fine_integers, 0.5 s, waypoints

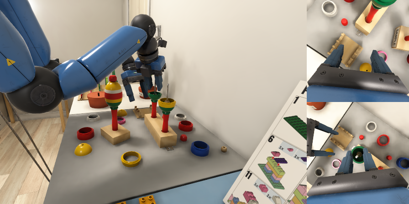R 559 66 174, 32 35 -88, 73 -68 0, 30. L 526 183 94, 21 -42 -88, -89 -45 0, 75. Base. Camera 347 -536 339, 31 89 -34, 95 -31 4
55857,6642,17450,-26344,-11419,-6596,3025,52588,18319,9365,24083,-14774,5947,7527,0,0,0

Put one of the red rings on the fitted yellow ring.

55818,1987,18606,-26982,-11087,-5945,3525,61839,14821,14285,24113,-14772,5912,7527,3,-2,0
